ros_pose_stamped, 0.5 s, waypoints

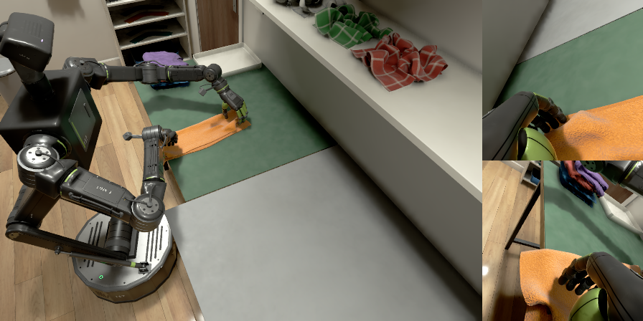R 317 82 837, 0 3 -100, 12 99 3, 51, tips 15 14 124, 21 79 125, 4 80 125, -13 80 121, -28 81 109. L 610 244 834, 2 -3 -100, -79 62 -3, 56, tips 15 -11 124, 21 -82 125, 4 -82 125, -13 -83 122, -27 -85 109. Base. Camera 541 -831 1803, 6 65 -76, 100 -10 0
right_pose: {position: {x: 0.3169, y: 0.0822, z: 0.8372}, orientation: {x: -0.058, y: -0.998, z: -0.016, w: 0.001}}
right_gripper: {position: 0.0506}
right_thumb: {thumb_x: 0.0154, thumb_y: 0.0139, thumb_z: 0.1242}
right_index: {index_x: 0.0209, index_y: 0.0795, index_z: 0.1252}
right_middle: {middle_x: 0.0036, middle_y: 0.0797, middle_z: 0.1251}
right_ring: {ring_x: -0.0126, ring_y: 0.0797, ring_z: 0.1214}
right_little: {little_x: -0.0278, little_y: 0.0815, little_z: 0.1089}
left_pose: {position: {x: 0.6103, y: 0.2435, z: 0.8341}, orientation: {x: -0.437, y: 0.899, z: -0.015, w: 0.002}}
left_gripper: {position: 0.0561}
left_thumb: {thumb_x: 0.0152, thumb_y: -0.0111, thumb_z: 0.1244}
left_index: {index_x: 0.0206, index_y: -0.0822, index_z: 0.1254}
left_middle: {middle_x: 0.0037, middle_y: -0.0821, middle_z: 0.1252}
left_ring: {ring_x: -0.0125, ring_y: -0.0828, ring_z: 0.1218}
left_little: {little_x: -0.0274, little_y: -0.0845, little_z: 0.1091}
base: {forward: 0.0000, left: 0.0000, turn_left: 0.000}

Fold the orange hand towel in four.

right_pose: {position: {x: 0.3131, y: 0.0800, z: 0.8408}, orientation: {x: -0.109, y: -0.992, z: 0.055, w: 0.009}}
right_gripper: {position: 0.0507}
right_thumb: {thumb_x: 0.0154, thumb_y: 0.0140, thumb_z: 0.1242}
right_index: {index_x: 0.0210, index_y: 0.0795, index_z: 0.1252}
right_middle: {middle_x: 0.0036, middle_y: 0.0798, middle_z: 0.1251}
right_ring: {ring_x: -0.0124, ring_y: 0.0790, ring_z: 0.1220}
right_little: {little_x: -0.0277, little_y: 0.0815, little_z: 0.1089}
left_pose: {position: {x: 0.6200, y: 0.2402, z: 0.8451}, orientation: {x: -0.454, y: 0.883, z: -0.105, w: 0.051}}
left_gripper: {position: 0.0560}
left_thumb: {thumb_x: 0.0151, thumb_y: -0.0105, thumb_z: 0.1248}
left_index: {index_x: 0.0205, index_y: -0.0822, index_z: 0.1254}
left_middle: {middle_x: 0.0037, middle_y: -0.0822, middle_z: 0.1252}
left_ring: {ring_x: -0.0122, ring_y: -0.0829, ring_z: 0.1220}
left_little: {little_x: -0.0275, little_y: -0.0844, little_z: 0.1095}
